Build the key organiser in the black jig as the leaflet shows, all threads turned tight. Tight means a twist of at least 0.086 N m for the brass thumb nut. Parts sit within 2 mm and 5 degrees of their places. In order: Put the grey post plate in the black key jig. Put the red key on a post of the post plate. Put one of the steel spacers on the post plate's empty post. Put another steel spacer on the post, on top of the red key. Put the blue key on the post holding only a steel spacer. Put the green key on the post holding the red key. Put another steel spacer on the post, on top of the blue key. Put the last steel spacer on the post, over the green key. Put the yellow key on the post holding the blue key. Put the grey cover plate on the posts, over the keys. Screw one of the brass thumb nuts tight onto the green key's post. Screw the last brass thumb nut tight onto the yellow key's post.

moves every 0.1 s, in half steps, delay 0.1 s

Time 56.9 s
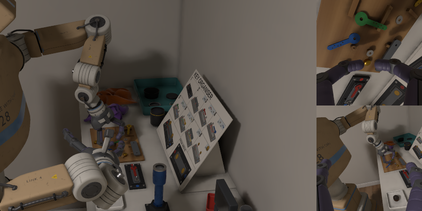C527 R463652497477507597592533520126t500426646i500574647e419644418 L469717601540591509567464565016t500516630i500484631e450622635

L509508505495500526500
L513514506492500537500e487502534
L517518505488500544500
L517518505488500542500
L514518504491500533500
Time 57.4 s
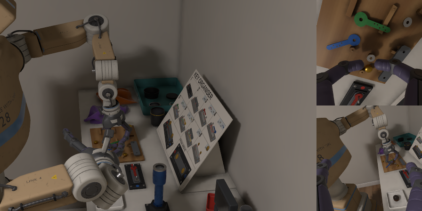C527 R463652497477507597592533520126t500426646i500574647e419644418 L472722601508600502574493566016t500516630i500484631e448624641

L506518502495500517500
L499516502
L496510501
L496506501
L498502501
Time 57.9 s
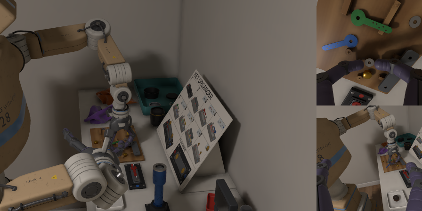C527 R463652497477507597592533520126t500426646i500574647e418644418 L473726601500600500575500567016t500516630i500484631e449627640

hold
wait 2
L498498499t500495500i500505500
hold
Li500505500
L498496499t500501500i500501499
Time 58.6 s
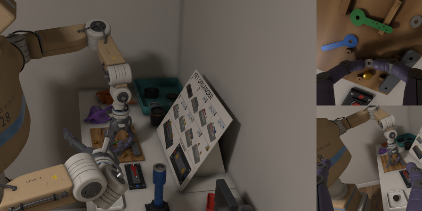C527 R463652497477507597592533520126t500426646i500574647e419644418 L473727601500600500575500567010t500513630i500487631e449628640

Lt500499498i500504497
Li500504497
Lt500497499i500504498
Lt500497499
hold
